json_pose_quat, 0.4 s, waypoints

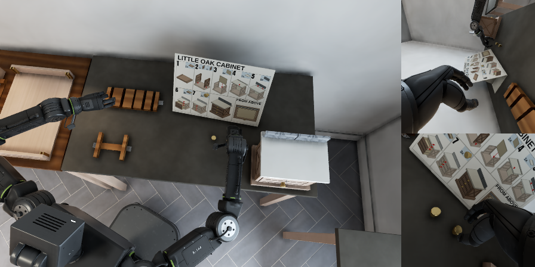R 692 -207 935, 0 0 -100, 91 42 0, 31, tips 12 17 104, 20 61 105, 5 61 105, -8 34 55, -18 33 50. L 519 269 1121, 71 0 -71, -36 86 -35, 28, tips 13 -19 104, 20 -59 105, 5 -60 106, -8 -34 55, -18 -33 50. Base. Camera 285 -282 2087, 29 16 -94, 50 -87 1
{"right": {"position": [0.692, -0.207, 0.935], "rotation": [0.000, -0.540, -0.842, 0.000], "gripper": 0.031, "thumb": [0.012, 0.017, 0.104], "index": [0.020, 0.061, 0.105], "middle": [0.005, 0.061, 0.105], "ring": [-0.008, 0.034, 0.055], "little": [-0.018, 0.033, 0.050]}, "left": {"position": [0.519, 0.269, 1.121], "rotation": [0.369, -0.242, 0.892, -0.098], "gripper": 0.028, "thumb": [0.013, -0.019, 0.104], "index": [0.020, -0.059, 0.105], "middle": [0.005, -0.060, 0.106], "ring": [-0.008, -0.034, 0.055], "little": [-0.018, -0.033, 0.050]}, "base": [0.000, 0.000, 0.000]}

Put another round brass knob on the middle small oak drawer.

{"right": {"position": [0.692, -0.207, 0.902], "index": [0.019, 0.062, 0.105], "ring": [-0.008, 0.034, 0.056]}, "left": {"thumb": [0.013, -0.018, 0.104], "middle": [0.005, -0.061, 0.106], "ring": [-0.008, -0.035, 0.055], "little": [-0.018, -0.033, 0.049]}}
